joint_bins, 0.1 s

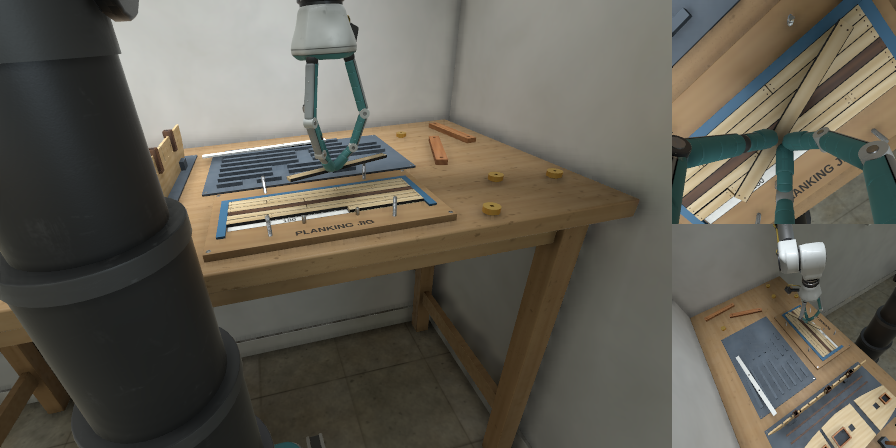R joints 29 67 -64 130 -126 81 41, 248 -227 897, -2 0 -100, -94 -33 2, 2, tips 0 -13 198, 5 3 199, -3 3 199. Torso joints 527. Base. Camera -242 -130 1070, 86 -17 -49, -23 -97 -6

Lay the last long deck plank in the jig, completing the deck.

123 113 125 132 114 142 153 10 128 128 128 128 128 128 128 128 128 128 128 128 128
